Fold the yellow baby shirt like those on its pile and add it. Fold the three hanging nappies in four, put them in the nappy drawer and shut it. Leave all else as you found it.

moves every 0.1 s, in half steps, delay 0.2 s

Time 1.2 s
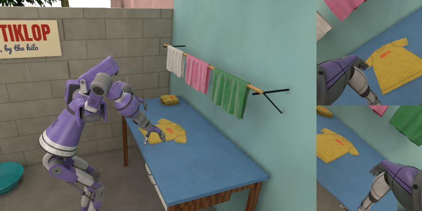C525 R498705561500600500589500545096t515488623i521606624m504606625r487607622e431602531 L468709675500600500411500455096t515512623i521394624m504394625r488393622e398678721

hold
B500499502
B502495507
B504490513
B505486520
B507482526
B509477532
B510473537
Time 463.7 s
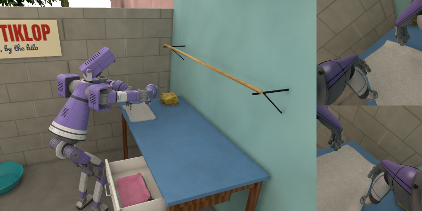C525 R483736767500600500459500591059t515509625i521584626m504584626r488585622e475675676 L441736752500600500524500403059t515490624i521416625m504416626r488415621e378677755

R499524498 L500524500
R500514500 L500514500
R500508500 L502508499
hold
L500500500
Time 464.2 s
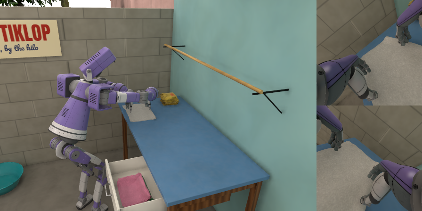C525 R483742767500600500459500591059t515509625i521584626m504584626r488585622e474679677 L441742752500600500525500403059t515490624i521416625m504416626r488415621e379680754

hold
R500502500 L500502500
R500510500 L500510500
R500520500 L500520500
R500524500 L500524500
R500524500 L500524500
R500518500 L500518500
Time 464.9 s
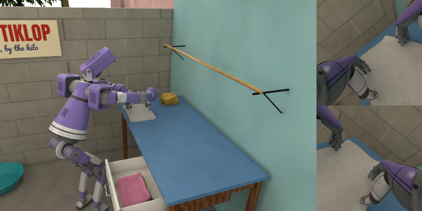C525 R483745767500600500459500591059t515509625i521584626m504584626r488585622e473681678 L441745752500600500524500403059t515490624i521416625m504416626r488415621e379683754

R500510500 L500510500
R500508500 L500506500
Rm500501500 L500506500m501500500
L500506500
Ri500501500 Lt501501500
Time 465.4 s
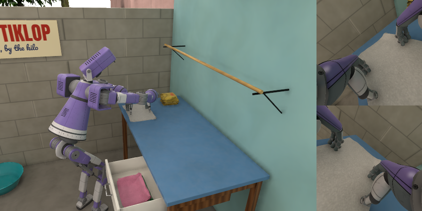C525 R483748767500600501459499591060t515509625i521584626m504584625r488585622e472683678 L441748752500600501524501403059t515490624i521416625m503416625r488415621e379684753

L500506500
R500508500
hold
Rm500502500
Ri499501499 Lm500499501
Rt500503499i500498499m500498500r500498500 Lt500498500i500502500m500502500r500502500
Rt500507500i500497500r500494500 Lt500491500i500505500r500506500
Rt501519498i500490500m500494500r500494500 Lt501482499i499509500m500505500
R500508497t502528496i500485499m500491499r500495500 Lt502476497i499513499m500507500r500505500
Rt501523496i500487498m500491499r500495500 Li500511499m500508500r500505500
Rt500509499i500491499m500492500r500492500 Lt500493499i500508499m500507500r500508500
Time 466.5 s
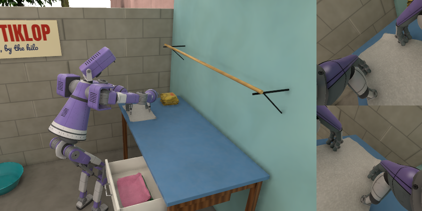C525 R483748767500600501459499591051t515515624i521580625m504582625r488580622e472683679 L441748752500600500524500403049t515484624i521420625m504418625r488420621e379684753

R502506499497500500500t499500501m500495500r500492500 Lm500505500r500507500
Rt499494502i500500501m500499501r500496500 L499506498t499505501i499500500m500501500r500503500
Rt499487502i500506501m500505501r500504500 Lt499511502i500495501m500497501r500496500
Rt499483502i500510501m500507501r500508500 Lt499515502i500492501m500495501r500493500
Rt500484502i500510501m500507501 Lt500514502i500492501
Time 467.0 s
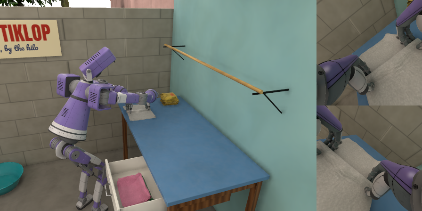C525 R483748767500600500459500591021t516532622i521568624m504570624r488570622e472683679 L441749752500600501524501403026t516470623i521431624m504427624r488429621e379684753

Rt500487501i500508501m500506501 Lt500511501i500493500m500496501
Rt500491501i500506501m500504501 Lt500509500i500495500m500497501
Rt500493500 L500506500t500508500i500496500m500497501
Rt500501500i500499500m500499500r500498500 Lt500501501i500501501m500500501r500502500
Rt500510499i500495499r500495500 Lt500491500i500504500m500501500r500505500
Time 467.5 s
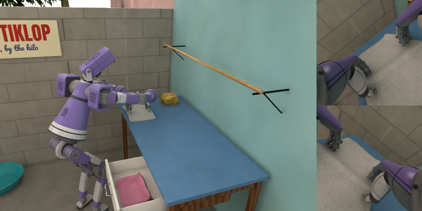C525 R483748767500600500459500591049t515514624i521578626m504578625r488578622e472683679 L441748752500600500524500403047t515485624i521421625m504423625r488422621e379684753

Rt501522497i500489498m500495499 Lt501479497i500510499m500504499
Rt502531492i500484497m500492498 Lt502469492i500515497m500508498
Rt502529491i499484496m500491498r500497500 Lt502474493i500514497m500509499r500503500
R502508499t501514496i499490498m500493499r500494500 Lt501490498r500506500
Rt499499502i500496500m500496501r500493500 L500504500t500503502i500503500m500503501r500507500
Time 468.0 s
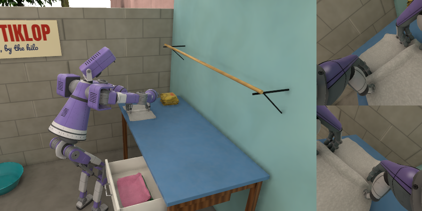C525 R483749767500600500459500591022t516533621i521568624m504573624r488573622e472683679 L441749752500600500524500403022t516467622i521430624m504428624r488427621e379684753

Rt499493504i500499501r500494500 L500506500t499507503i500501501m500502501r500507500
R502508499t499492503m500499501r500495500 Lt499507503i500499501m500501501
Rt499493503i500500501r500496500 Lt499506502i500498501r500503500
Rt499494502i500501501m500500501 Lt499505502m500500501
R502510496t499493502i500503501m500501501r500501500 Lt499506501i500496501m500499501r500499500
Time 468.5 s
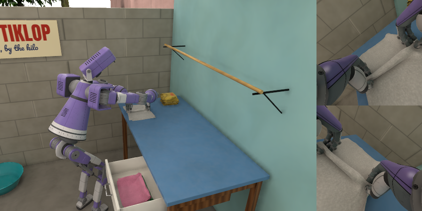C525 R483749767500600500459500591011t517538621i520563624m504566624r488564622e472683679 L441749752500600501524501403012t516463622i521437624m504434624r488436621e379684753

Rt499490502i500506501m500504501r500506500 Lt499509501i500494501m500496501r500494500
Rt499488502i500508501m500505501r500509500 Lt500512501i500492501m500495501r500492500
R502510499t499490502i501508501m500505501 Lt500511501m500495501r500493500
Rt499490501i501507501m500504501 Lt500509501i500494501m499495501
Rt499491501i501506501m500504501 Lt500507502i500494502m499496502
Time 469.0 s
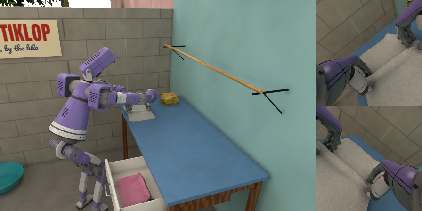C525 R483748767500600500459500591025t516528623i521567625m504569625r488570622e472683679 L441749752500600501524501403026t515473623i521433624m504432624r488430621e379684753

R500510497t499492501i500505501 Lt500506502m499496502
Rt499498501i500501501m500499501r500498500 L498506501t500500501i501499501m500500501r500502500
Rt500508499i500497500m500498500r500495500 Lt500493499i501504499m500501500r500507500
R502510499t501518496i500491498m500495499 Lt501484496i500509498m500505499
Rt502524493i499488497m500493498r500496500 Lt502479494i500512497m500506498r500505500
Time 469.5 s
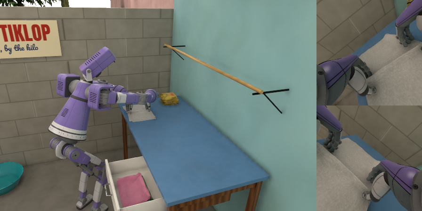C525 R483748767500600500459500591034t515522624i521571625m504572625r488571622e472683679 L441748752500600501524500403034t515478625i521429626m504429625r488428621e379684753

R500508497t502519494i499489497m500493498r500497500 Lt502482495i499510498m500506499
Rt501510497r500497500 Lt501488497i500508498m500504500r500502500
Rt500502500i500495499m500497500r500497500 Lt500495499i500505499r500503500
Rt499497502i500497500m500499501r500497500 L500506500t499500501i500503500r500504500
R502508499t499495502i500499500r500497500 Lt499503501i500500501
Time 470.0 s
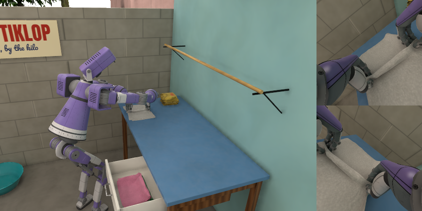C525 R483749767500600500459500591006t517543620i520562624m504565624r488564622e472683679 L441749752500600500524500403005t517459620i521440624m504435624r488436621e379684753

Rt499495502 Lt498504502m500501501r500503500
Rt499495502i500500501r500498500 Lt499503501i500499500m500501501
Rt499495502i500501501r500500499 Lt499504501i500497501m500500501r499500500
Rt499493503i501502501m500499501r500502500 Lt499506502i500496501m500500501r500496500
Rt500498501i501500500m500500501r500499500 Lt499507502i500495501
Rt501508498i500496499m500497500 Lt499507502i500495502m500500502
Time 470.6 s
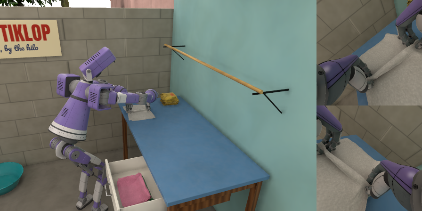C525 R483748767500600500459500591012t516536623i520562625m504564625r488561621e472683679 L441749752500600501524501403010t516464623i521441624m504437624r487440622e379684753

Rt501513496i500493498m500496499r500497500
Rt501513496i500493498 Lt500502501i500499501m500501501r500502500
Rt501515494i500491497m500495498r500498500 Lt500495499i500502499m500501500r500506500
Rt501513495 L500506500t501485496i500508498m500504499
Rt501511496i499493498m500496499 Lt502478492i500511496m500506498r500504500
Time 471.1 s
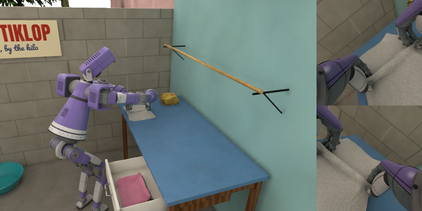C525 R483748767500600500459500591006t516540622i521559624m504562625r488559622e472683679 L441748752500600501524501403016t515469624i521438625m504437625r488437622e379684753

Rt501512495i499492497m500496499 Lt502480492i500511496m500506498
Rt502521490i499487495m500493498r500499500 L500506500t502480491i499512495m500506498r500502500
Lt502482492
R502508499t502519491 L498506501t502483493i499511496
Rt502520490i499486495r500499500 Lt502480491i499513495m500505498r500501500
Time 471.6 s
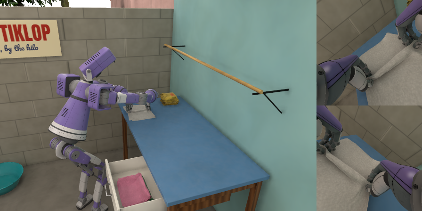C525 R483748767500600500459500591001t516543621i521558624m504560624r488557622e472683679 L441749752500600500524500403000t516458622i521442624m504443624r488444622e379684753

Rt502522489i499485494m500493497r500498500 Lt503477489i499515494m500506498r500501500
Rm500492497 Li499516494
Rt503523489 Lt503476489r500501500
L497508500t503476488i500517493m501506497r500501500
Ri499484494 Lt503475488i500518493m501507497r500502500
Rm501492497
Rr500498499 L498506501
R504508499t503524488m501492497
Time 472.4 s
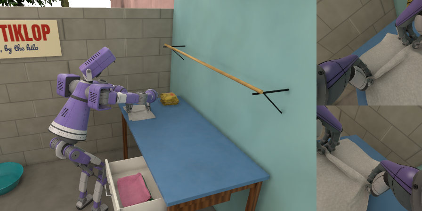C525 R482748767500600500459500591000t516543622i520558624m504559624r488556622e472683679 L441749752500600501524501403000t516457622i521442625m504444624r488446622e379684753

Ri500483493 Lt503475487r500501500
Rr500499500
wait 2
R502504499m500491496 L498502501
R503498498 L498496501
R503486498r500499500 L498484501
R502472499 L500472500i499519492m500507497
R500462500 L500462500
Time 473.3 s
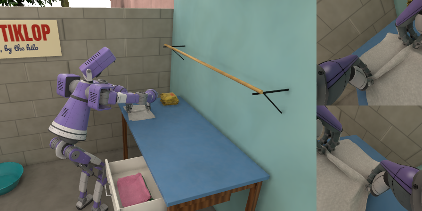C525 R483748767500600500459500591000t516543622i521558625m504558624r487554622e473682678 L441748752500600500524500403000t516457622i521442625m504444624r488448622e379684753

R502458499t503524488 L500458500
R502456499 L500456500m501507497e499462508
R500454500 L500454500498500501500t503474487e503448508
R500454500 L500452500e506444505
R500458497 L499456498e505450504
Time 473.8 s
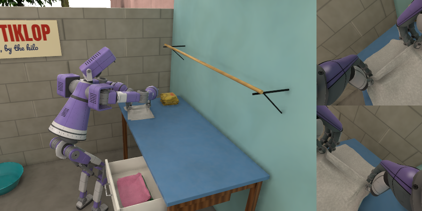C525 R483738766500600500459500591000t516543622i521558625m504558624r487554622e475677676 L441738752500600500524500403000t516457622i522443625m504444624r488448622e378678755

R500462497 L500462500e500462503
R500468500 L500466500m500508497r500501500e498466501
R500476500 L500476500e500468500
R500486500 L500486500e502476499
hold
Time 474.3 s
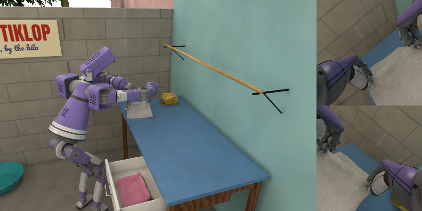C525 R483727766500600500459500591000t516543622i521558625m504558624r487554622e476671675 L441726752500600500524500403000t517457623i522443625m504444624r488448622e379664756

L500498500i497519492
hold
hold
Li502520492
hold
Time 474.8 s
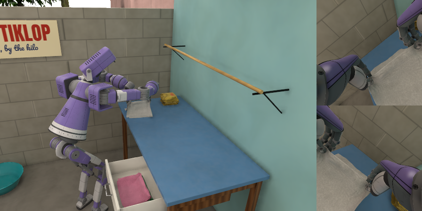C525 R483725766500600500459500591000t516543622i521558625m504558624r487554622e476671675 L441725752500600500524500403000t515457622i517442625m504445624r488449622e379663756

Lt503474487
hold
Lr500501500
Li496520491m501508496
hold
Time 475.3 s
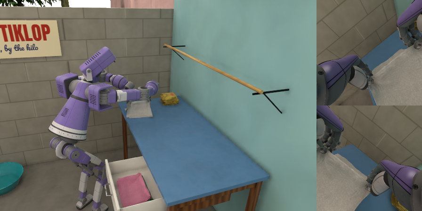C525 R483725766500600500459500591000t516543622i521558625m504558624r487554622e476671675 L441725752500600500524500403000t518456623i523442626m504445624r488449622e379663756

hold
hold
hold
hold
R502494499 L500496500
R500488500 L500488500
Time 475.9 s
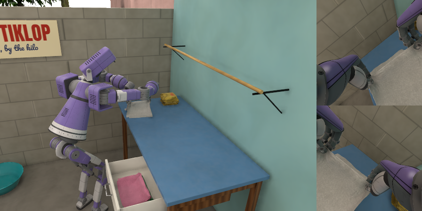C525 R483725766500600500459500591000t516543622i521558625m504558624r487554622e476671675 L441725752500600500524500403000t516456623i516441626m504446624r488450622e379663756

R500478500 L500480500
R500472500 L497472500e496468501
R500466500 L497466500500502500500e499458498
R499462498500502500500e504476495 L500462500e496462498
R499456498 L500458500500502500500e496468498
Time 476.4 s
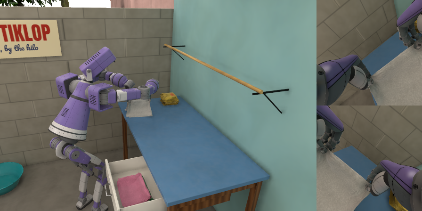C525 R483720766500600500459500591000t516543622i521558625m504558624r487554622e477668674 L441719752500600500524500403000t516456623i517441626m504446624r488450622e379657756

R499456498500502500500 L498456501e494464499
R497462500500502500500e502492499 L498462501500502500500e494458495
R499464498500502500500e502484496 L498464501e495464496
R498470497500502500500e502478493 L497470500500502500500e494476499
R498474497500504500500 L497476500500504500500
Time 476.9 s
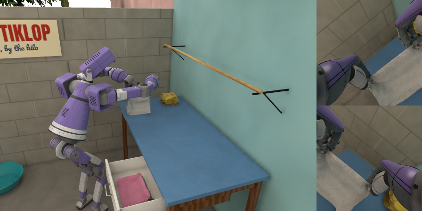C525 R482710766500600500461500592000t516544622i521558625m504557624r487554622e477664673 L441709753500600500522500403000t516456623i517441626m504446624r488450622e378649755

R494482495500504500500 L496484501500506500500
R491488492500506500500 L492486503500506500500
R489490489500510500500 L485488504500510500500
R486490485500514500500 L481490502500514500500
R481492479500516500500 L478492504500516500500
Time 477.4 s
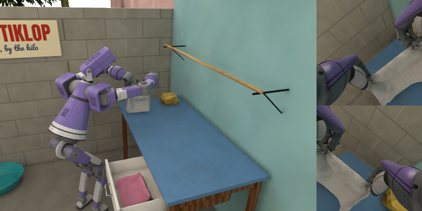C525 R480704764500600500466500594000t516544622i521558625m504557624r487554622e479659669 L439704753500600500516500401000t516456623i517441626m504446624r488450622e374644756

R480492477501518502500 L474492505500518500500
R477492477501518502500 L471494505500518500500
R476494476498518501500t503524488 L471494505500518500500
R477496477500518500500e506478472 L474496505498518501500
R477498477500520500500 L475498504498518501500
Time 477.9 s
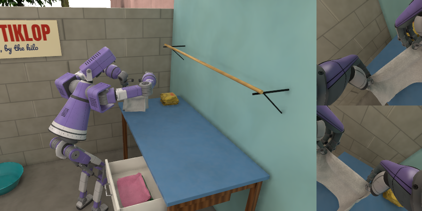C525 R475702759500600501481499598000t516544622i521558625m504557624r487554622e482656662 L433702754500600500502500400000t516456623i517441626m504446624r488450622e367643761

R478498479500518500500i499482493r500499500 L477500503500518500500
R478502479498516501500 L478500504500518500500
R476500478498516501500 L478500504500516500500
R476500478500516500500 L477502503500516500500
R476500478500516500500t503525487 L477500503500516500500
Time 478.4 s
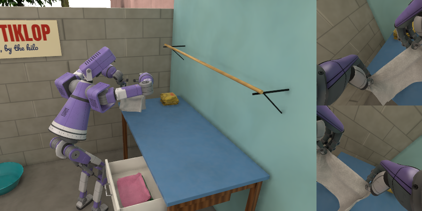C525 R468702752500600500499500600000t516544622i522558625m504557624r487553622e483651654 L426702755500600500483500401000t516456623i517441626m504446624r488450622e356642766

R476502478498516501500 L478500504498516501500
R476500478499518498500 L478500504500516500500
R476500478499518498500i498482492 L480502503500516500500
R474502480500516500500e498486494 L480502503500518500500
R474502480498516501500 L481502502500518500500
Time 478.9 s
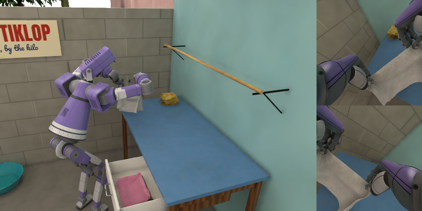C525 R462702746500600500515500599000t516544622i521558625m504558624r487553622e483650651 L420702756500600500468500405000t516456623i516441626m504446624r488450622e346642769

R473500478498518501500 L481500505500518500500
R470502478500518500500 L481500505500518500500
R466504476500520500500 L480504503500520500500
R466504476499522498500 L480506503500522500500
R466506476499522498500 L478506504500522500500
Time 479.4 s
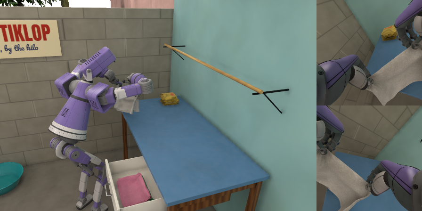C525 R454703740500600500532500595000t516544622i520558625m504558624r487553622e483647650 L415703757500600500452500412000t517456623i516441626m504446624r488450622e336644771

R466506476500520500500 L481504505498520501500
R469504479498518501500 L482504503498518501500i503522491
R474504482498516501500 L487504503500516500500
R480504487500512500500e492488516 L490504503500512500500
R488502491500508500500 L493502501499508498500t500474486m500506497
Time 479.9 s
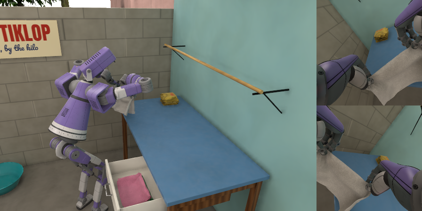C525 R446704735500600500547500588000t515544622i520558625m504558624r487553622e482646653 L410704758499600500438499422000t519456623i520441626m504446624r488450622e327646772

R494500495 L497500500
hold
hold
hold
hold
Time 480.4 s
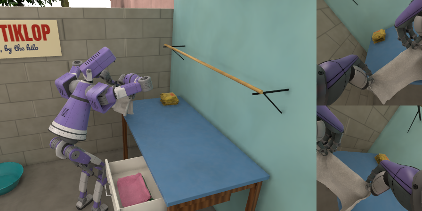C525 R443704733500600500551500586000t515544622i520558625m504558624r487553622e481645655 L409704758500600500434500425000t520456623i522441626m504448623r488450622e324648772

B499499499
B496497498
R502500499 B492494495
B488491492
B484488489
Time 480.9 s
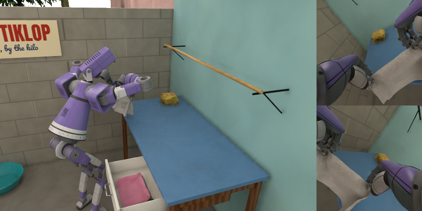C525 R444704732500600500552500586000t515544622i520558625m504558624r487553622e481645654 L409704757500600499434500425000t520456623i522441626m504448623r488450622e324648771

B480485488
B475482485
B472479482
B469476480
B465474478
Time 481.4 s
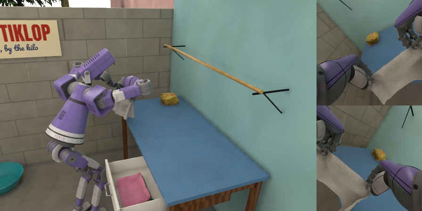C525 R448704714500600500556500583000t515544622i520558625m504558624r487553622e481645637 L414704741500600499430500428000t520456623i522441626m504448623r488450622e329648760

B462472476
B460471475
B456468473
B454466471
B452465470
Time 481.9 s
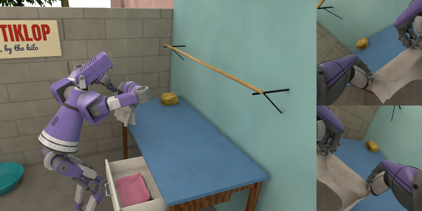C525 R452704681500600500563500578000t515544622i520558625m504558624r487553622e479645603 L421704711500600499424500434000t520456623i522441626m504448623r488450622e338648739

B451465469
B450464468
B449463468
B448462468
B448462468
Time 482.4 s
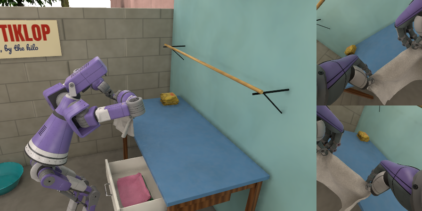C525 R454704637500600500571500570000t515544622i520558625m504558624r487553622e472645557 L427704670500600499417500444000t520456623i522441626m504448623r488450622e347648708

B448462467
B448463467
B449463468
B450464469
B452465470
